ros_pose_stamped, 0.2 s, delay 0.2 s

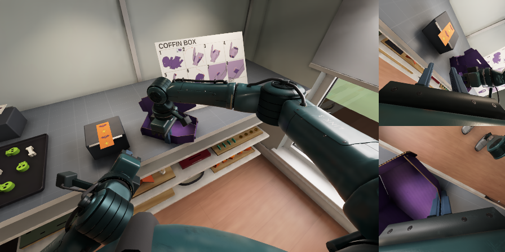R 526 -45 854, 1 -2 -100, -83 56 -2, 1. L 403 90 933, 86 5 -51, 42 -66 63, 40. Base. Head -14 43. Camera 109 -20 1307, 71 -18 -68, -25 -97 0
right_pose: {position: {x: 0.5258, y: -0.0454, z: 0.8543}, orientation: {x: -0.468, y: 0.884, z: -0.009, w: 0.001}}
right_gripper: {position: 0.0010}
left_pose: {position: {x: 0.4034, y: 0.0897, z: 0.9328}, orientation: {x: 0.787, y: 0.372, z: 0.458, w: 0.182}}
left_gripper: {position: 0.0400}
base: {forward: 0.0000, left: 0.0000, turn_left: 0.000}
head: {pan: -0.249, tilt: 0.753}

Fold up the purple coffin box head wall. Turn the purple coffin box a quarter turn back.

right_pose: {position: {x: 0.5285, y: -0.0798, z: 0.8530}, orientation: {x: -0.656, y: 0.754, z: 0.002, w: -0.010}}
right_gripper: {position: 0.0000}
left_pose: {position: {x: 0.4037, y: 0.1465, z: 0.9393}, orientation: {x: 0.749, y: 0.553, z: 0.307, w: 0.199}}
base: {forward: -0.0001, left: 0.0000, turn_left: 0.000}
head: {pan: -0.248, tilt: 0.751}
